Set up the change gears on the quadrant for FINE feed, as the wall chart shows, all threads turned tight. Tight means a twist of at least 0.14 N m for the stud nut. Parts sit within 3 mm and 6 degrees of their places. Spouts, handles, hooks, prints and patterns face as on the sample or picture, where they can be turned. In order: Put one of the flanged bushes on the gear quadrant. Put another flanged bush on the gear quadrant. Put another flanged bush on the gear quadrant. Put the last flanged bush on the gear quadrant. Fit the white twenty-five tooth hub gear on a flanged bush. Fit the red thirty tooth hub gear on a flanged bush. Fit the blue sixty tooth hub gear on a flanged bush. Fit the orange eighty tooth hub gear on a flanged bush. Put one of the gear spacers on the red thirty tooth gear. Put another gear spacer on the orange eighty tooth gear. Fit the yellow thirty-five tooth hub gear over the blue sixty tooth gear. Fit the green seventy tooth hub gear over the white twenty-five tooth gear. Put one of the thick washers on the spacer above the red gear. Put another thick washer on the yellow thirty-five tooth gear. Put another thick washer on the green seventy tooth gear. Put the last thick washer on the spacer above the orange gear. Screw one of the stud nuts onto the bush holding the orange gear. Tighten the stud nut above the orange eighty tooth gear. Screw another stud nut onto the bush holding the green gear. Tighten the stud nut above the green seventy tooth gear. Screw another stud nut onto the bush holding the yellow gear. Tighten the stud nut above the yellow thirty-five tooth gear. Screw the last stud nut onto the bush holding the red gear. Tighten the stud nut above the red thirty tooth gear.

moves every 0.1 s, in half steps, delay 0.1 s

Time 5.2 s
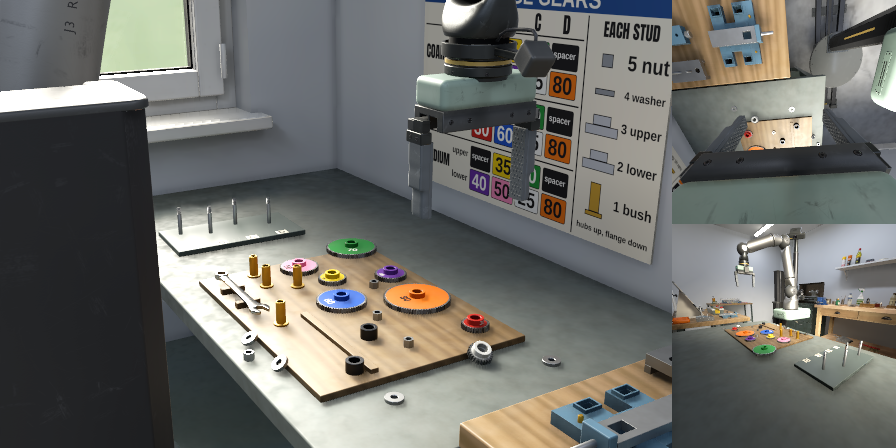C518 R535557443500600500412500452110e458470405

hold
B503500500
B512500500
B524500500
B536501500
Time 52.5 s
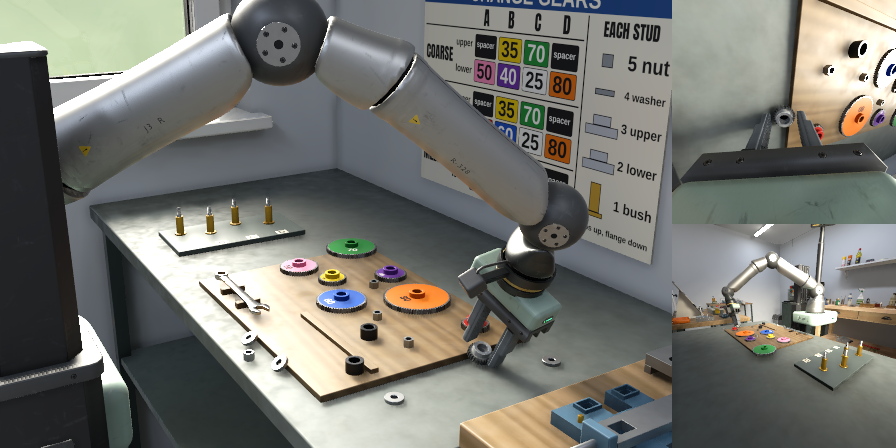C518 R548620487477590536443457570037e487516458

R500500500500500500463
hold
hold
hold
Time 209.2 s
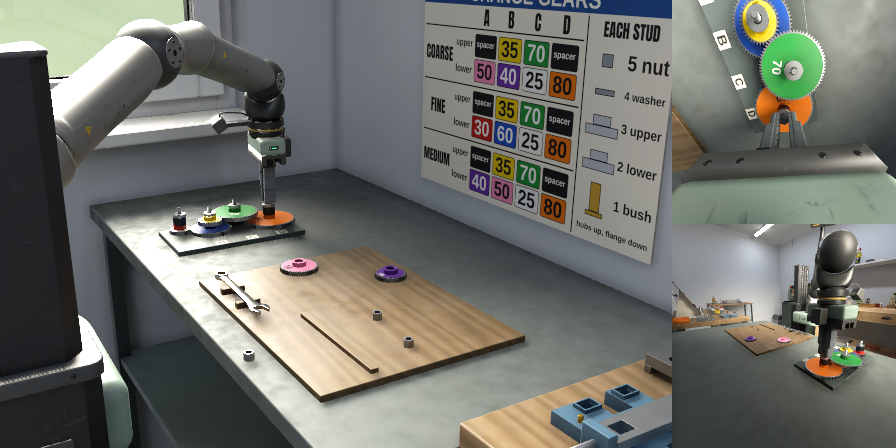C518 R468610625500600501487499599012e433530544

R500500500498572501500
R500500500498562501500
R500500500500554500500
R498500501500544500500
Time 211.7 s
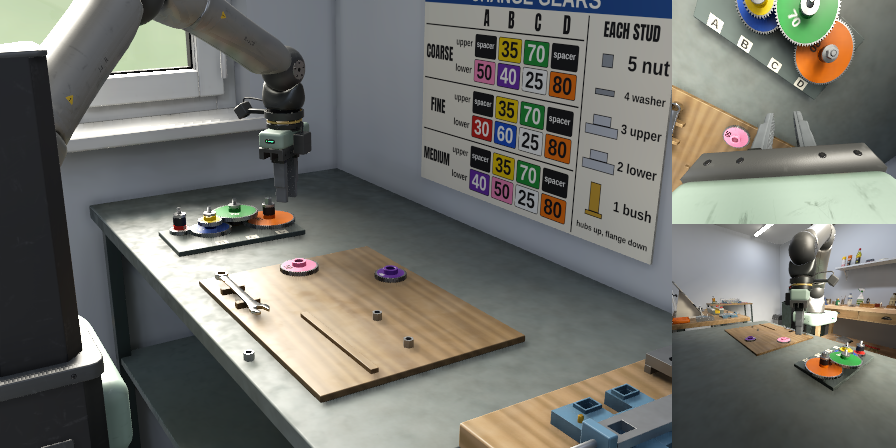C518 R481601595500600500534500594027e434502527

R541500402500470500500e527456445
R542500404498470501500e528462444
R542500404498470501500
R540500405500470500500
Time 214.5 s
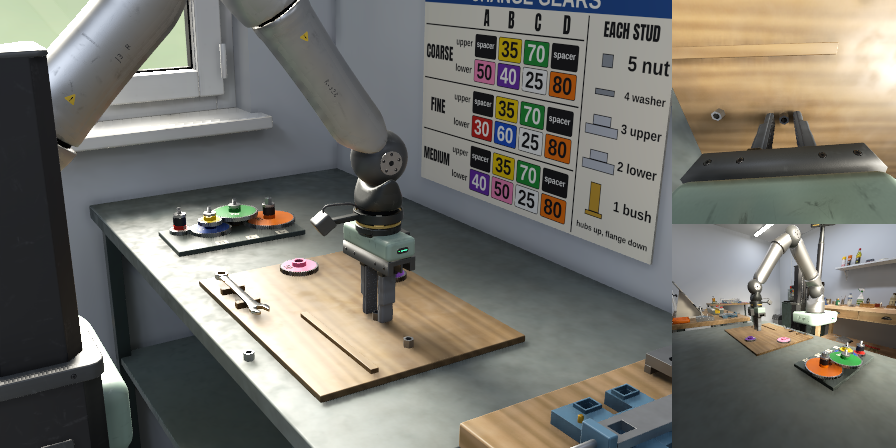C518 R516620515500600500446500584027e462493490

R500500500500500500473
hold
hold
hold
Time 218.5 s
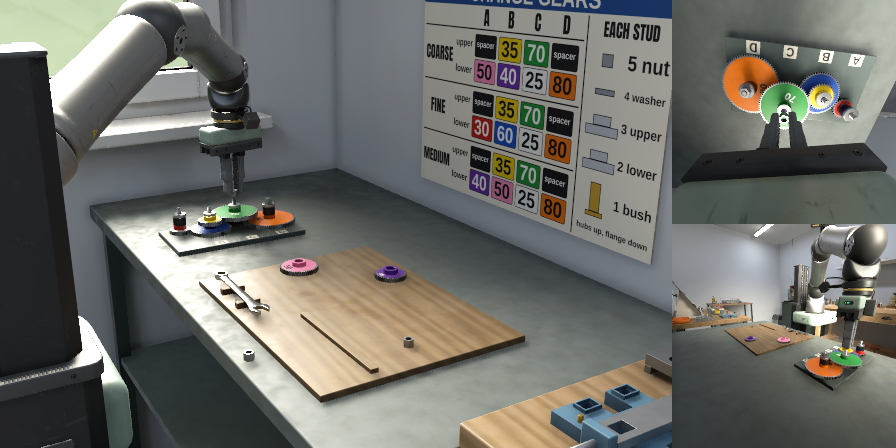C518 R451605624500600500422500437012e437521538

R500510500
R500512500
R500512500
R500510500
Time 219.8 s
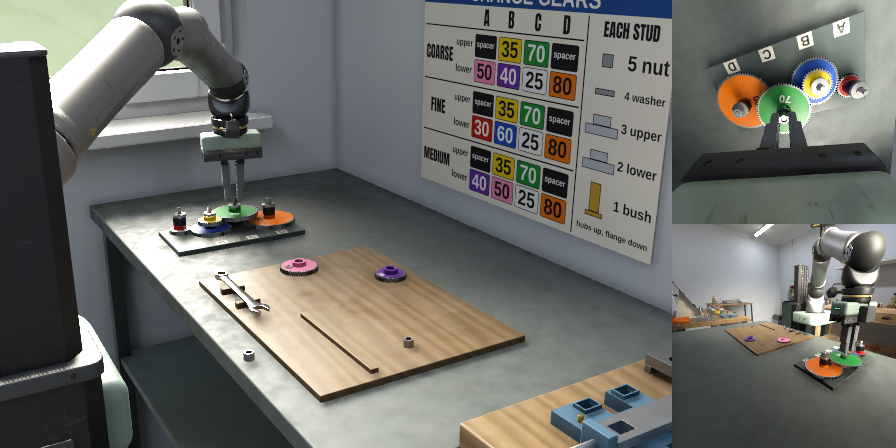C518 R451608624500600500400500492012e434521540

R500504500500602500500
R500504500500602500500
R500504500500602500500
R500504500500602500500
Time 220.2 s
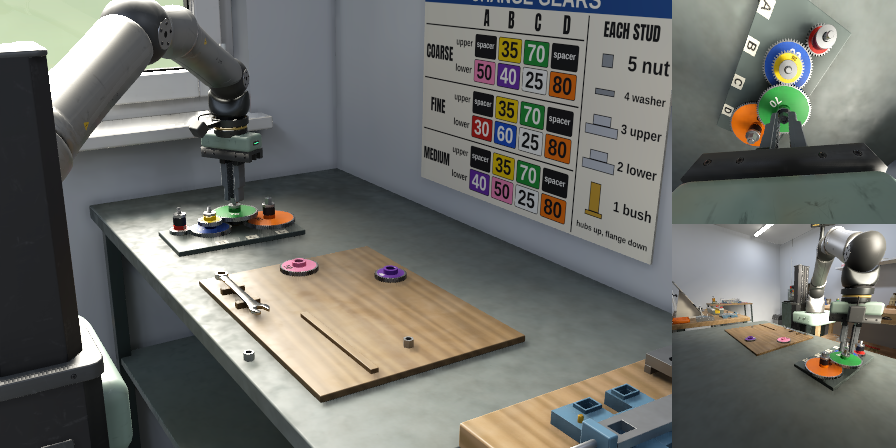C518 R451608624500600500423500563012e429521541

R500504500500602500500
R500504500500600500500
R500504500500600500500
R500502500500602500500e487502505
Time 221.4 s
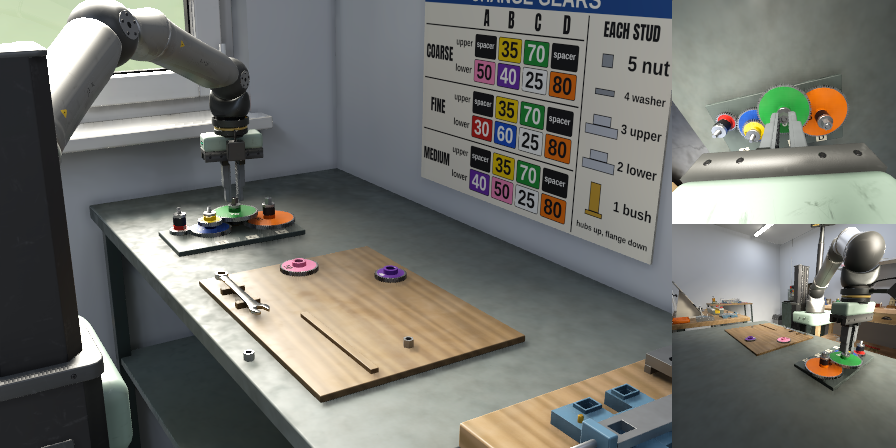C518 R451608624500600500598500518012e417523545

R500502500500530500509
R500500500500510500500
hold
R500500500500496500500
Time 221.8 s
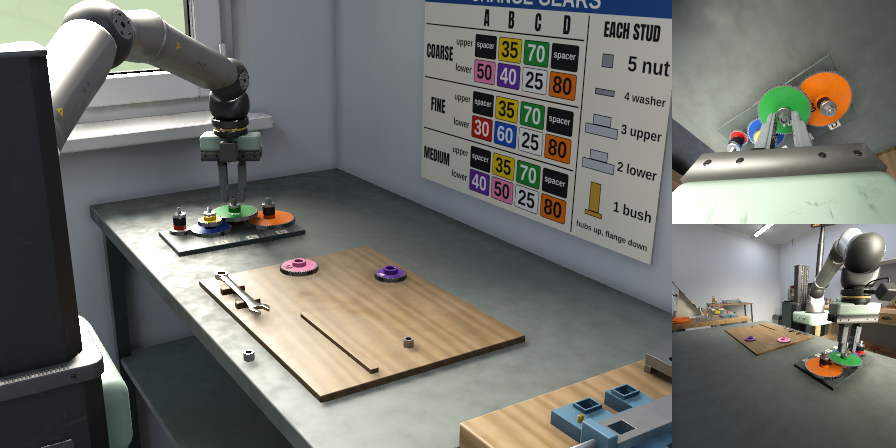C518 R451609624500600500600500498021e416523545

R500500500500476500500
R500500500500454500500
R500500500500426500500
R500500500500404500500
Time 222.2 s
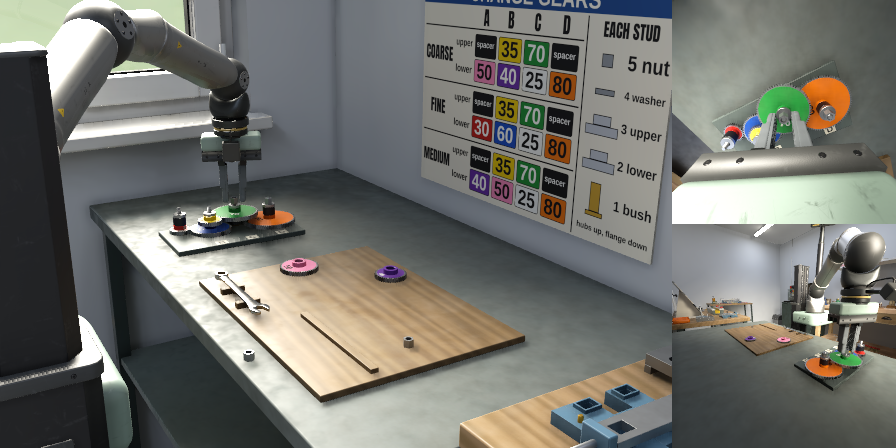C518 R451609624500600500597500523021e418522544

R500500500500398500500
R501500502500396500500
R501500502500394500500
R500500500500396500500
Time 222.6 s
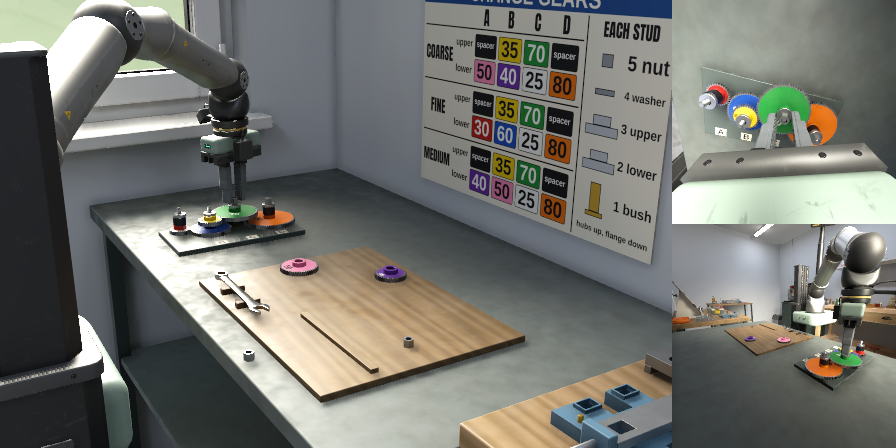C518 R452609624500600500552500585021e422522543

R500500500500396500500e527498493
R500500500498394501500
R502500499498396501500
R500500500501396502500
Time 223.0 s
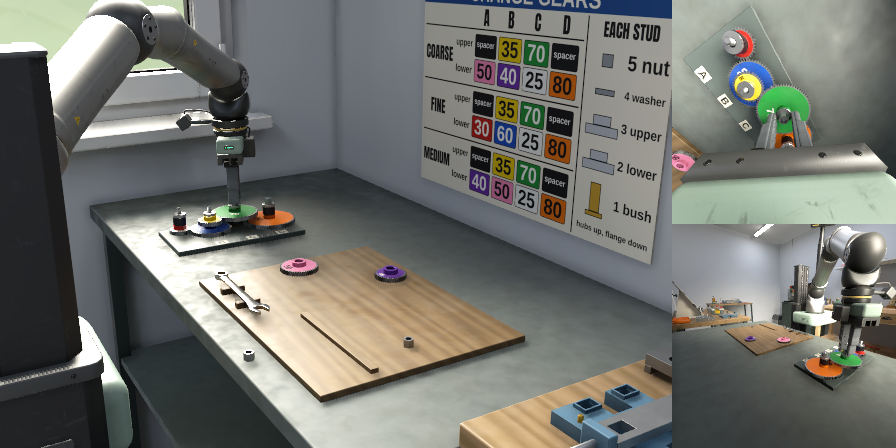C518 R452609624500600500474500597021e427521542

R500500500501396502500
R500500500500396500500
R498502501500394500500
R500502500500394500500
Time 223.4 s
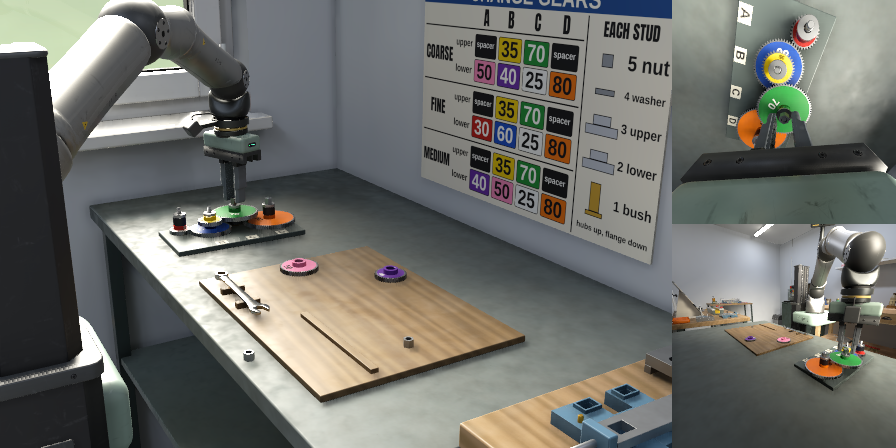C518 R451609624500600500413500549021e432521541

R500500500500396500500
R499500498500396500500
R500500500500396500500
R500500500500396500500
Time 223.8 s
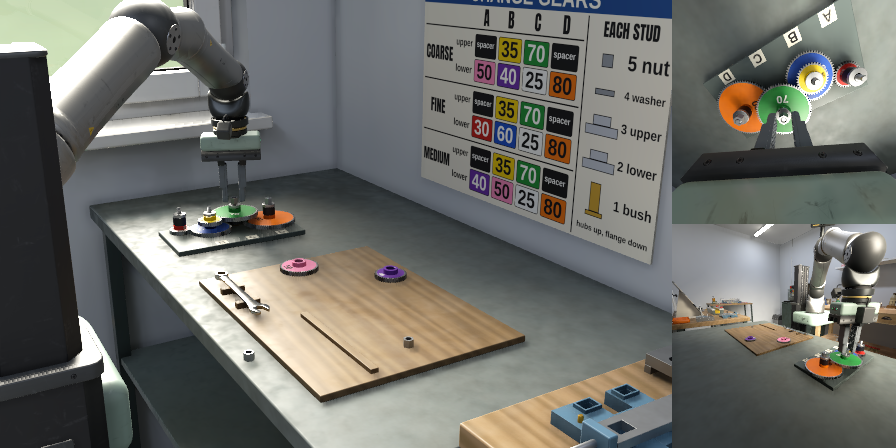C518 R451609624500600500404500471021e436522539

R500500500500394500500e525506493
R500500500500394500500
R500500500500396500500
R498500501500396500500
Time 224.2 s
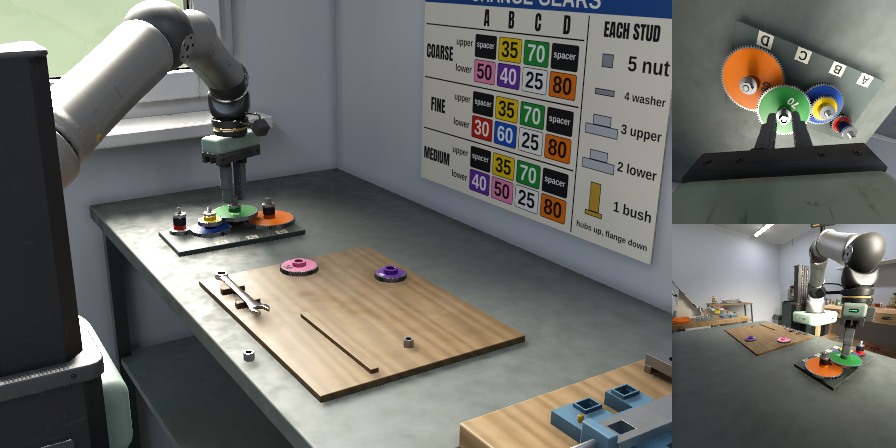C518 R451609624500600500455500411021e441523538

R500500500500396500500
R500500500500400500500
R500500500500418500500
R500500500500440500500
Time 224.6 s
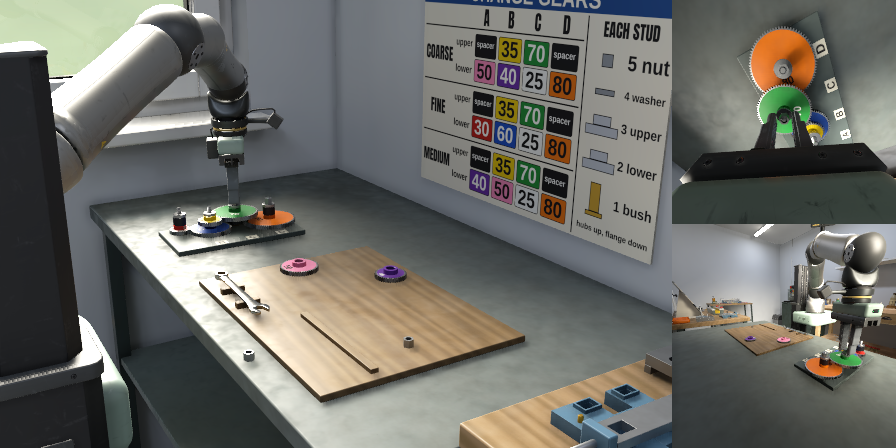C518 R451609624500600500530500404021e444525537

R500500500500468500500
hold
hold
R500500500500500500479
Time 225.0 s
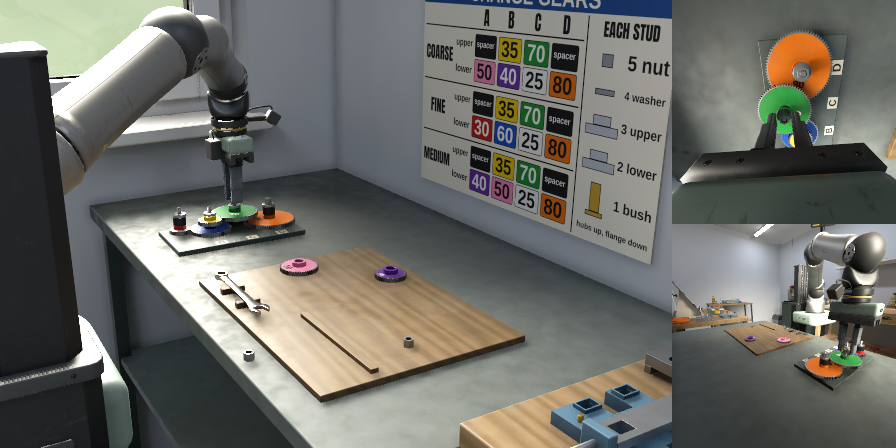C518 R451609624500600500549500413021e445525537

hold
hold
hold
hold
hold
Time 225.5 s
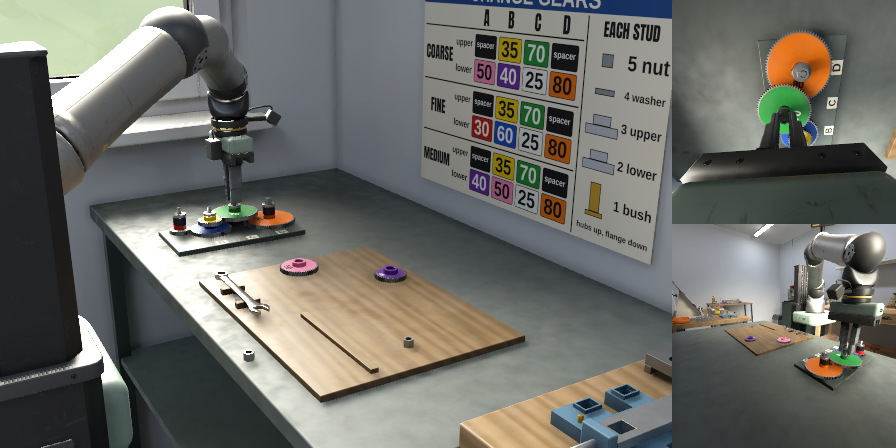C518 R451609624500600500549500413012e444525537

R500500500500504500500
R500500500500522500500
R500500500500546500500
R500500500500574500500
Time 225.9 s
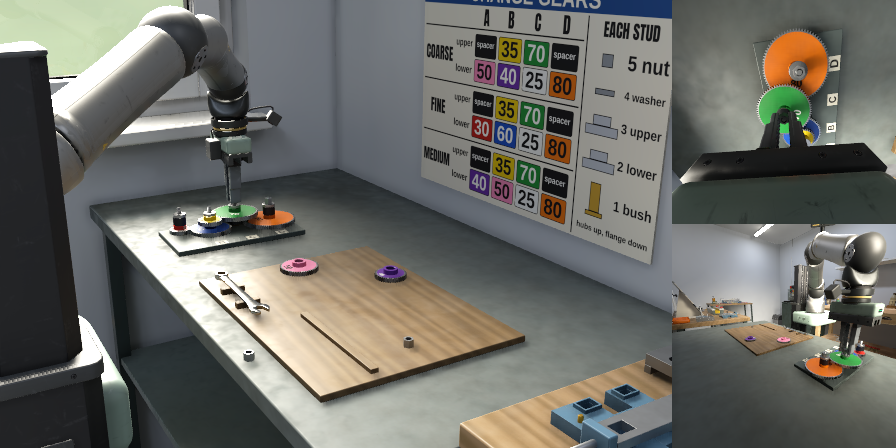C518 R451609624500600500532500405012e444525537

R500500500500594500500e490496502
R500500500500602500500
R500500500500604500500
R500500500500604500500
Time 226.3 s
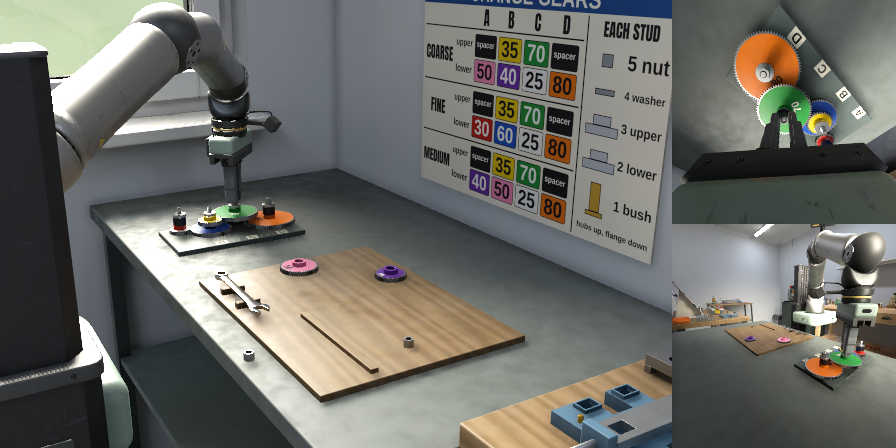C518 R451609624500600500458500409012e440523538

R500500500500606500500
R500500500500606500500
R500500500500604500500
R500500500498604501500
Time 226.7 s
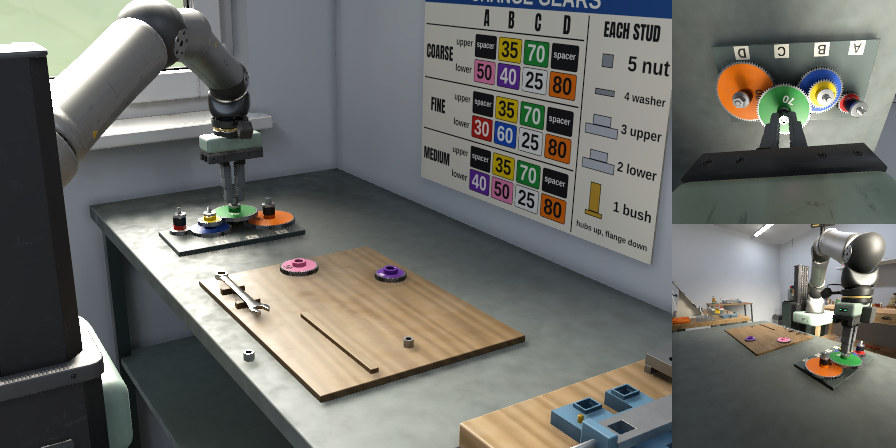C518 R451609624500600501406500467012e436522539

R500500500498606501500
R500500500499606498500
R500500500499604498500
R499500498500604500500e486496504
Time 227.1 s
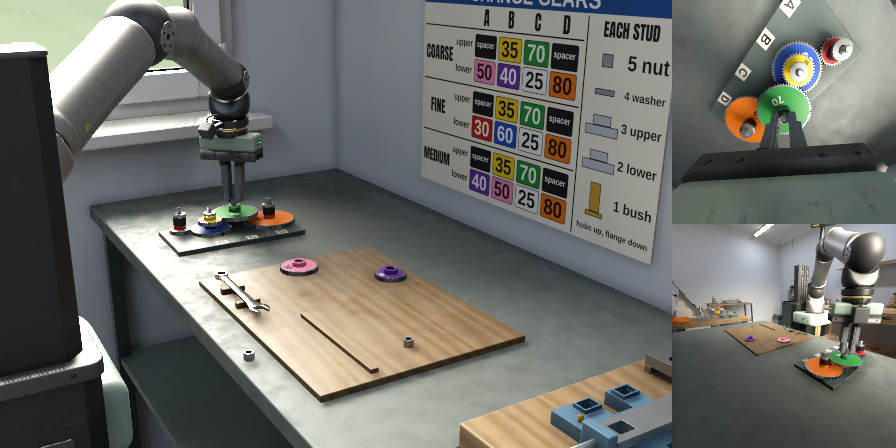C518 R451609624500600500411500546012e431522541

R499500498500604500500
R500500500500604500500
R500500500500604500500
R500500500500606500500
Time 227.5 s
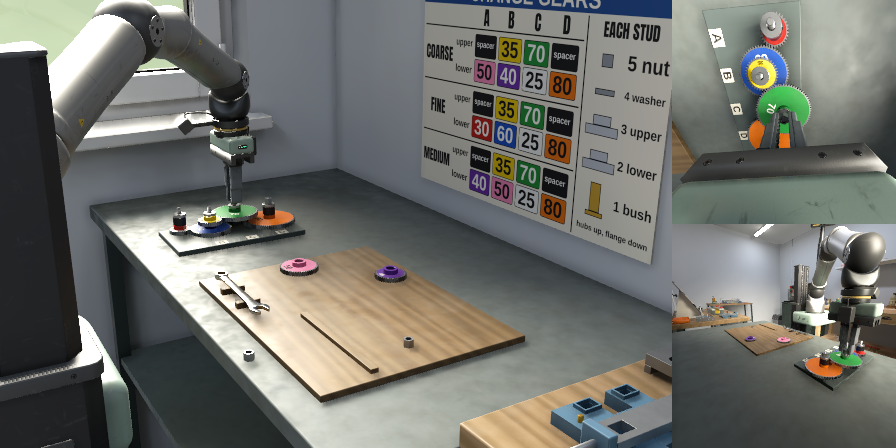C518 R451609624500600500471500596012e427521542

R500500500499606498500
R500500500499604498500
R498500501500604500500
R500500500500604500500
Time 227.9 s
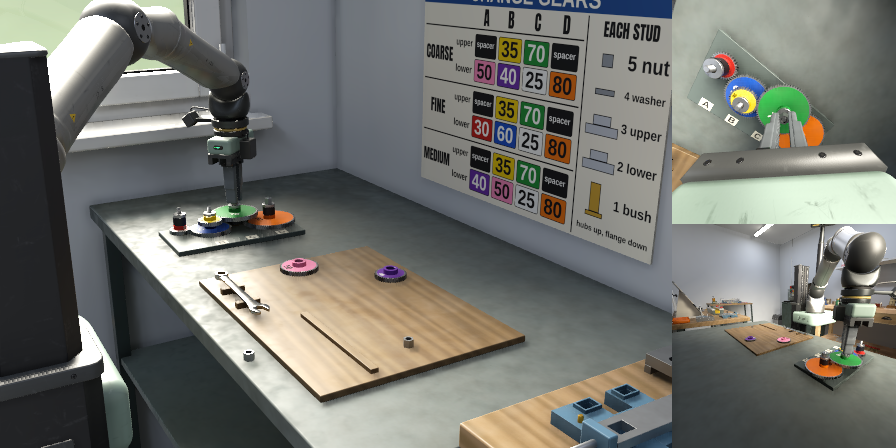C518 R451609624500600500549500587012e422522543

R500500500500604500500
R500500500500606500500
R500500500500600500500
R500500500500582500500
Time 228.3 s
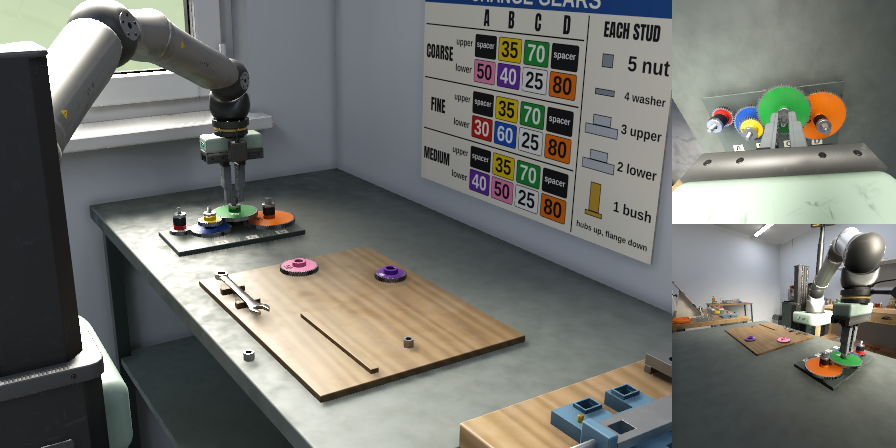C518 R451609624500600500597500526012e417523545

R500500500499560498510
R500500500499532498509
hold
hold
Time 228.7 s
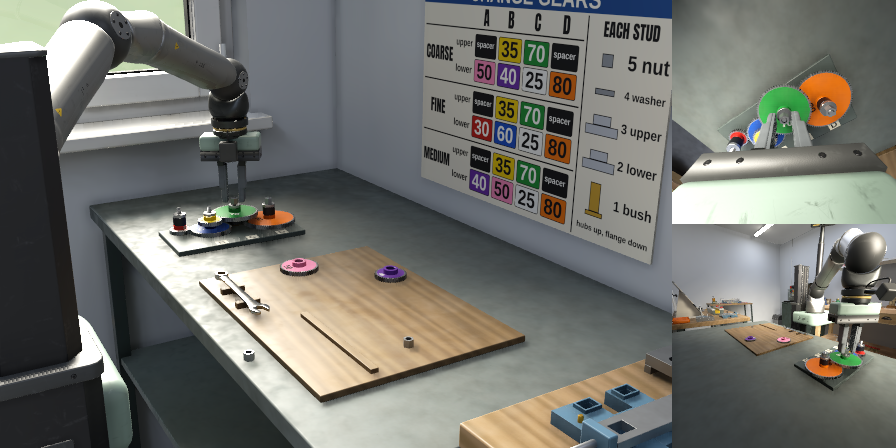C518 R451609624500600500600500498021e415523545

R500500500500496500500
R500500500500478500500
R500500500500454500500e519496498
R500500500500426500500
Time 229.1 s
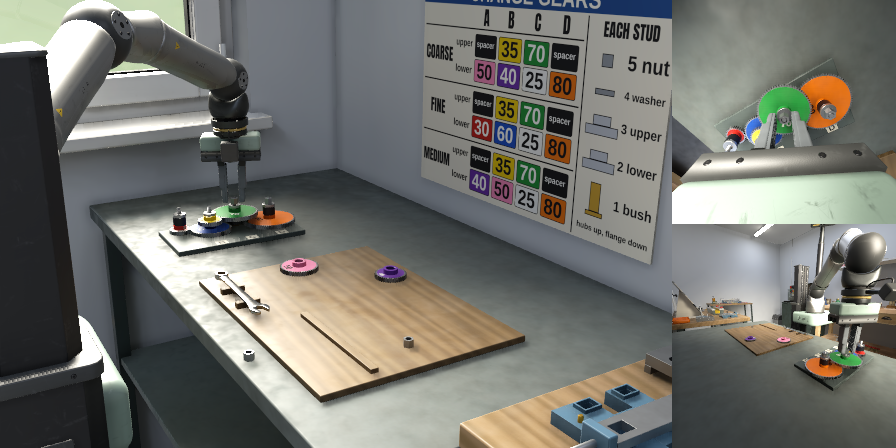C518 R451609624500600500599500516021e417523545

R500500500501404502500
R500500500498396501500
R501500502500396500500
R500500500500396500500
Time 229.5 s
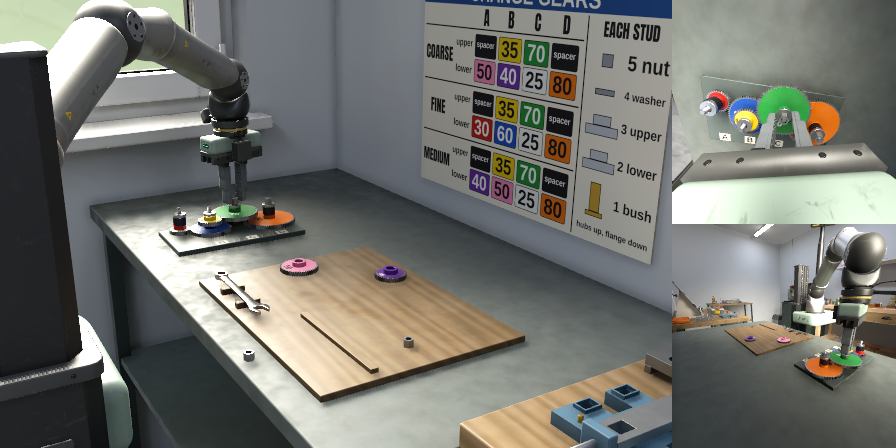C518 R451609624500600500560500580021e422522544

R499500498500396500500
R500500500500396500500
R500500500500394500500
R500500500498394501500
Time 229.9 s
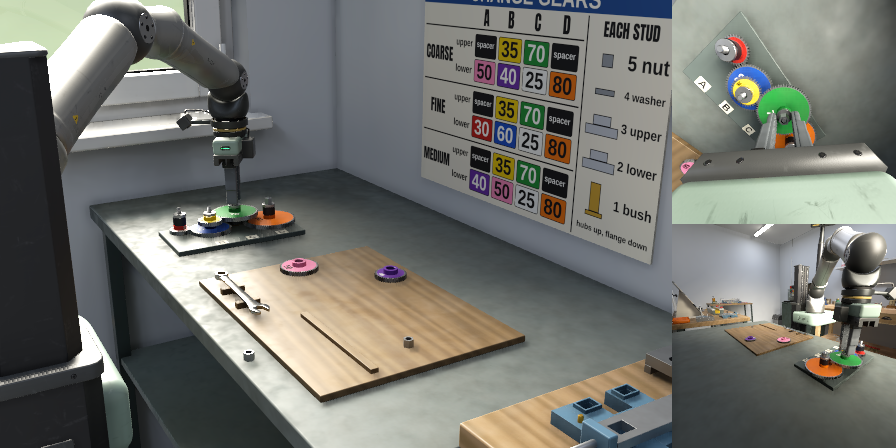C518 R451609624501600500484500599021e426521542

R500500500498396501500
R500500500501396502500
R500500500501396502500
R500500500500394500500
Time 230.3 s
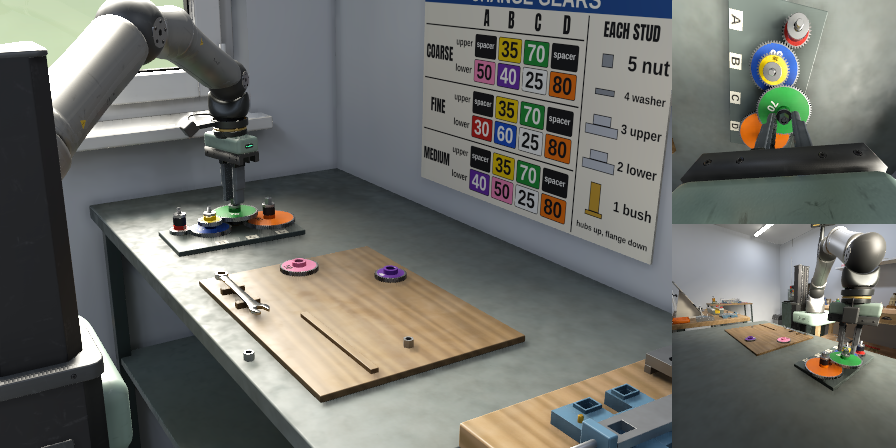C518 R451609624500600500418500557021e430521541

R500502500500396500500
R500500500500396500500
R502500499500394500500e527504493
R500500500500396500500
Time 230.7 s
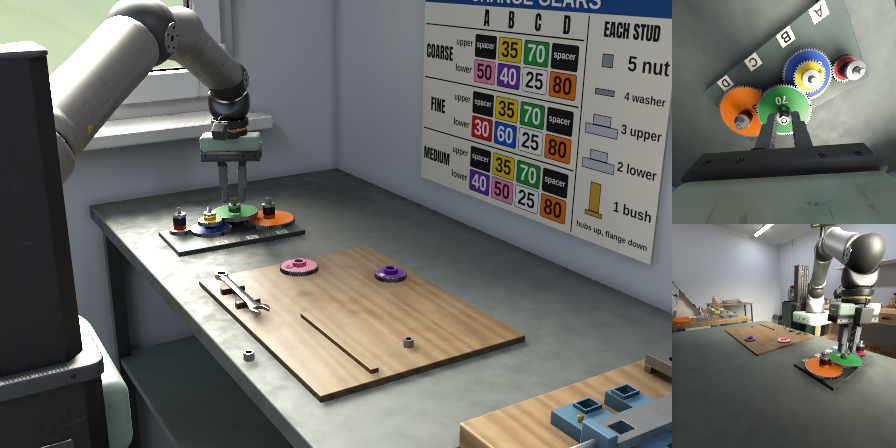C518 R451609624500600500402500480021e435522539

R500500500500396500500
R498500501500396500500
R500500500500396500500
R502500499500394500500
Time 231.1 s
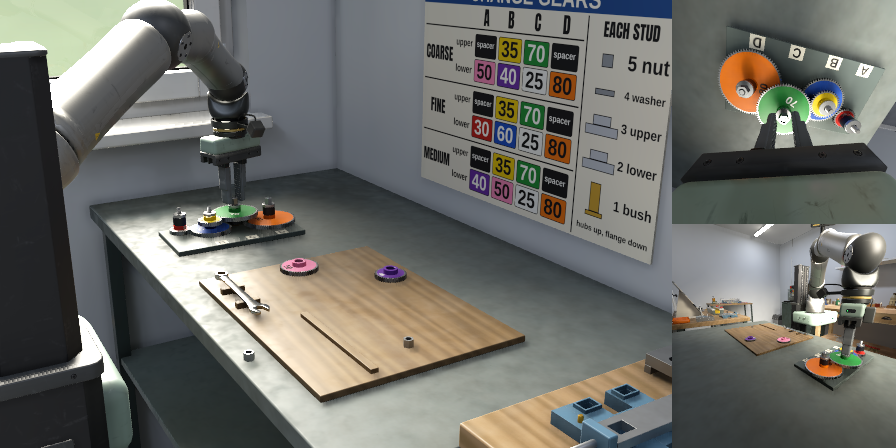C518 R451609624500600500446500416021e439523538

R500500500500394500500
R500500500500396500500
R498500501500400500500
R500500500500418500500
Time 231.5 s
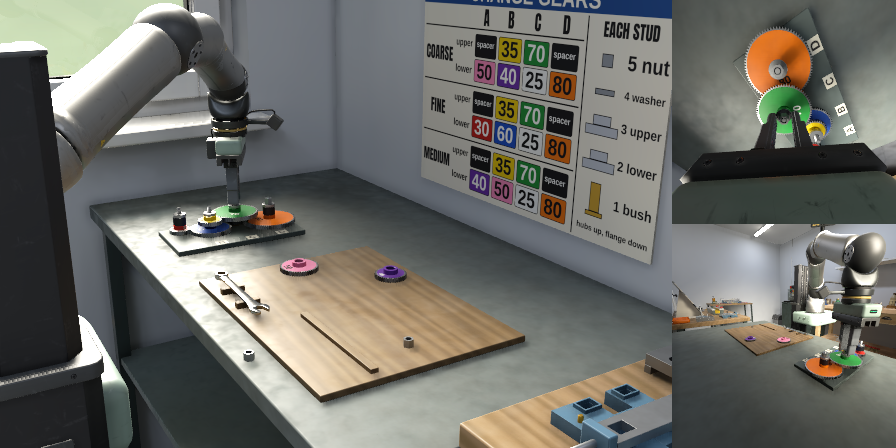C518 R451609624500600500523500403021e443525537

R500500500500442500500
R500500500500468500500
Re511508500
hold
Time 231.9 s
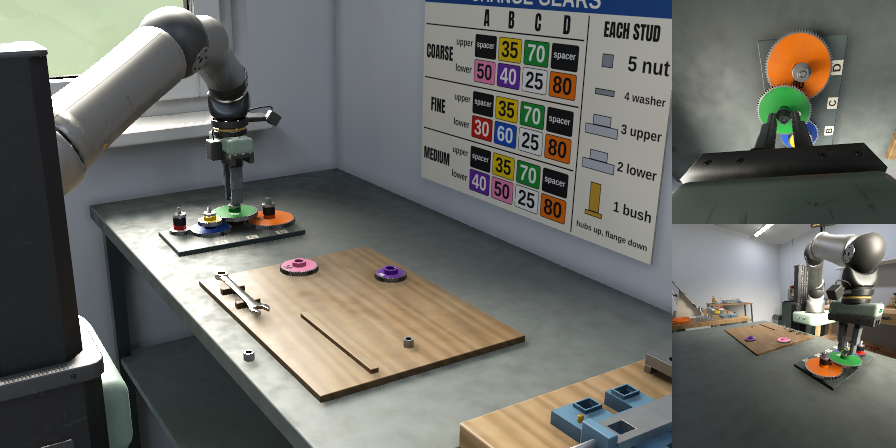C518 R451609624500600500549500413021e445526537

hold
R500500500500502500479
hold
hold
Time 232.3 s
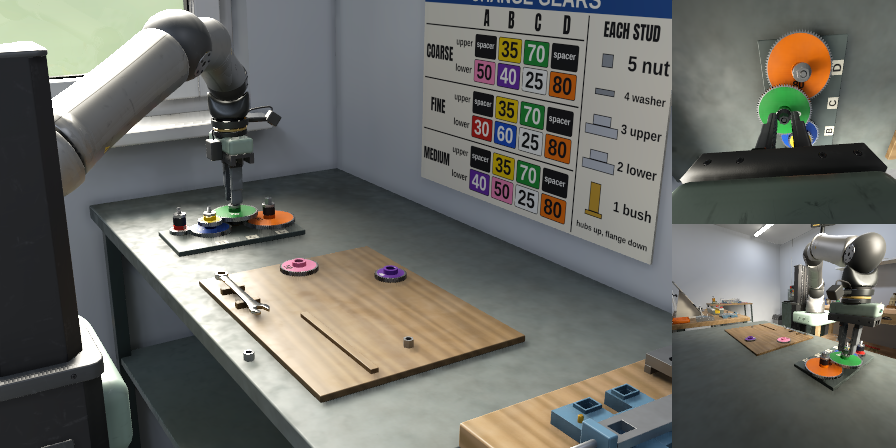C518 R451609624500600500548500412012e446526537

hold
R500500500500502500500
R500500500500522500500
R500500500500546500500
R500500500500572500500
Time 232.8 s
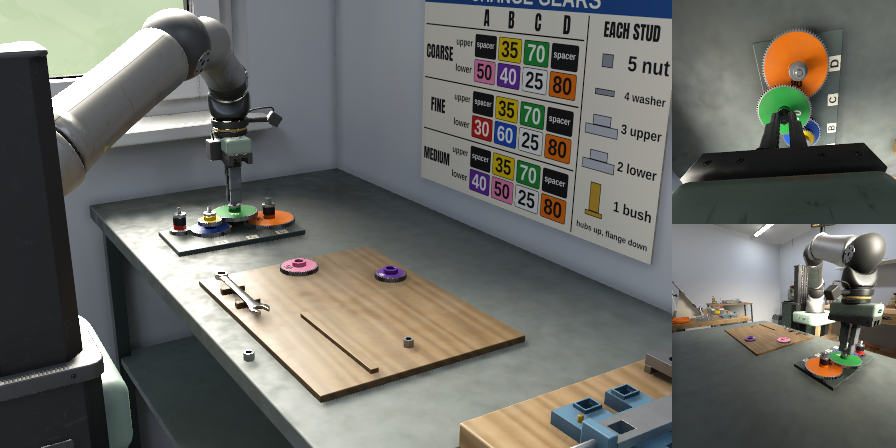C518 R451609624500600500532500405012e445526537

R500500500500594500500
R500500500500604500500
R500500500500604500500
R500500500499604498500
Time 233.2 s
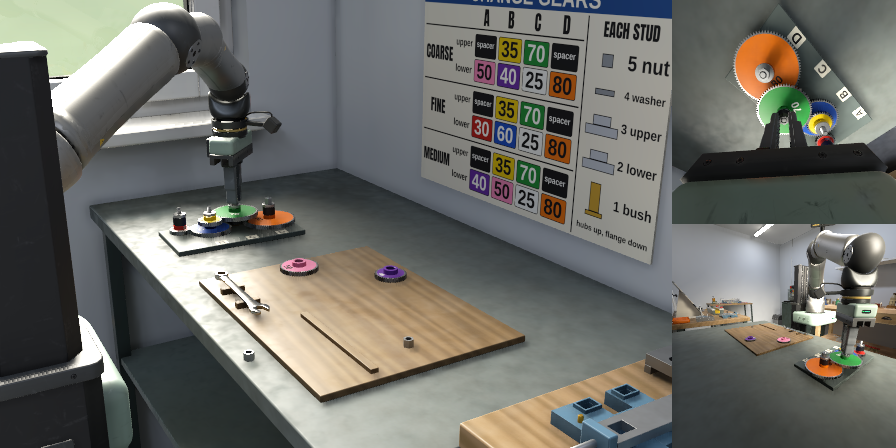C518 R451609624500600500458500409012e441523538

R500500500499604498500
R500500500500606500500
R500500500500606500500
R500500500500604500500
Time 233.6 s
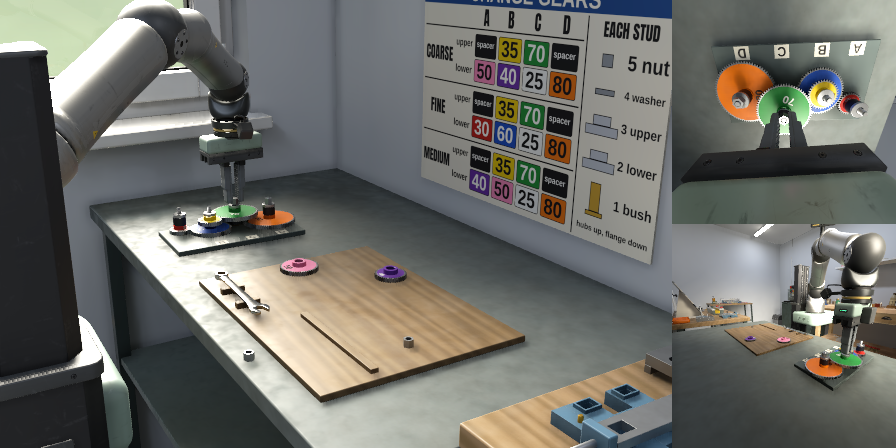C518 R451609624500600500405500468012e436522539

R500500500500604500500
R500500500500604500500
R500500500500604500500
R500500500500604500500e485498504
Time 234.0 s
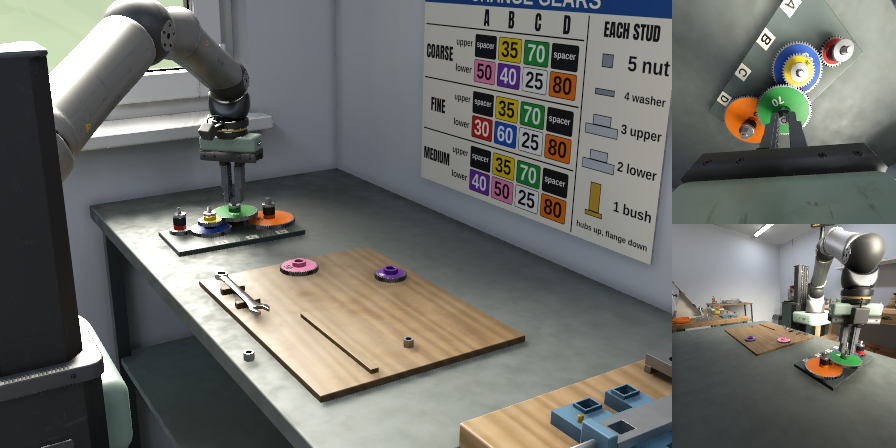C518 R451609624500600500411500545012e431521541

R500500500500606500500
R500500500500606500500
R500500500497604499500
R500500500498604501500
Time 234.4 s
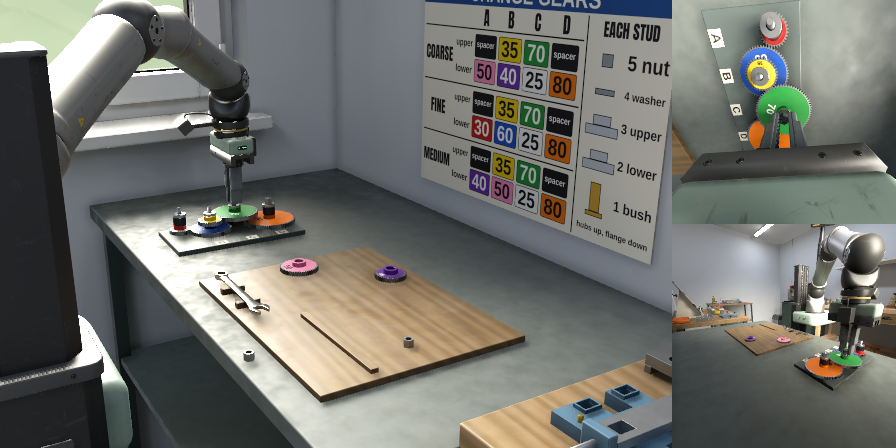C518 R451609624500600500471500596012e427521542

R500500500500604500500
R500500500499604498500
R500500500499604498500
R500500500499606498500
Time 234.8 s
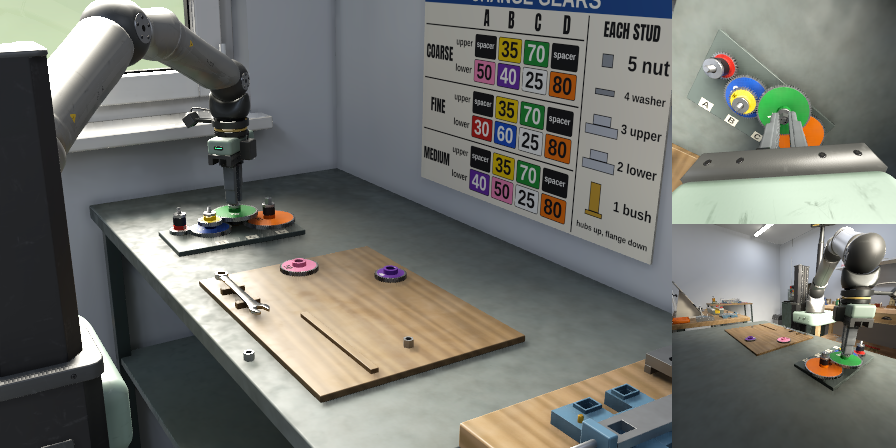C518 R451609624500600500549500587012e422522544

R500500500500606500500
R500500500500604500500
R500500500499600498500e486504504
R500500500499582498500
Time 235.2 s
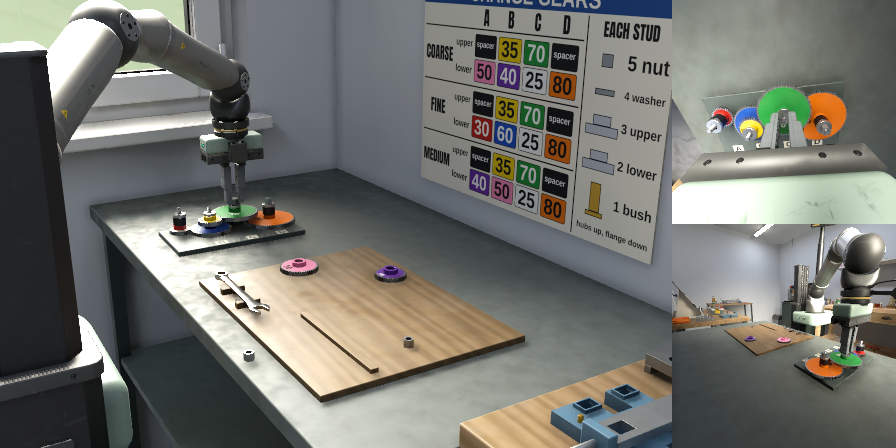C518 R451609624500600500596500526012e418523545

R500500500500560500510
R500500500500532500509
hold
hold
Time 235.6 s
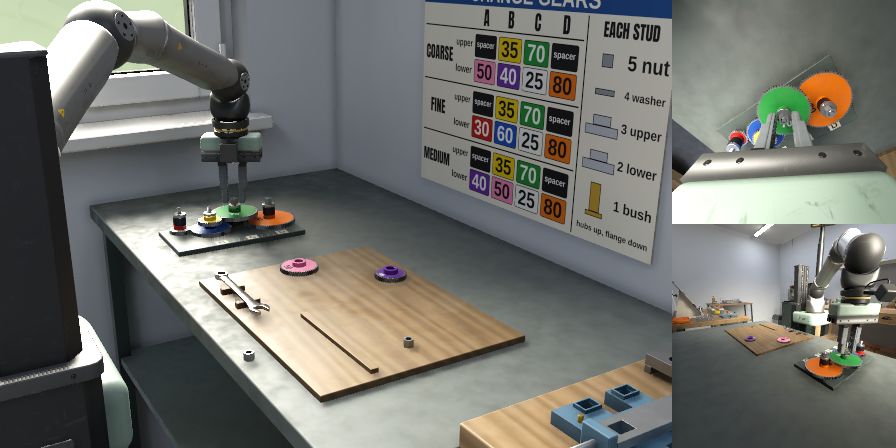C518 R451609624499600500600501498021e417523545

R500500500500496500500
R500500500500478500500
R500500500500454500500
R500500500500426500500
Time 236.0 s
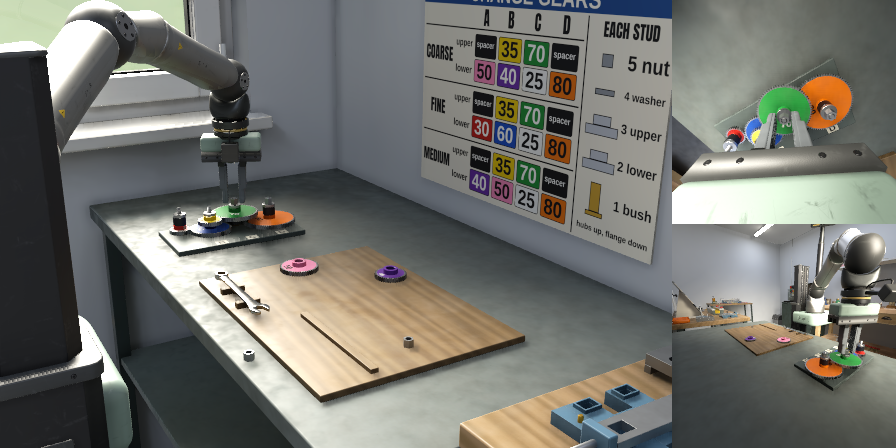C518 R451609624500600500599500516021e418523545

R500500500500406500500
R502500499500396500500
R500500500500396500500
R500500500501396502500
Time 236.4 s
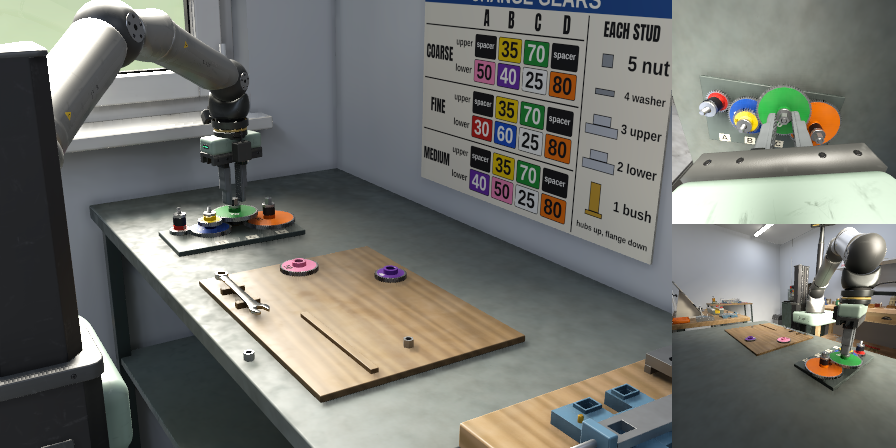C518 R451609624500600500561500580021e421522544

R500500500501394502500
R500500500500396500500
R498500501500396500500
R500500500500394500500
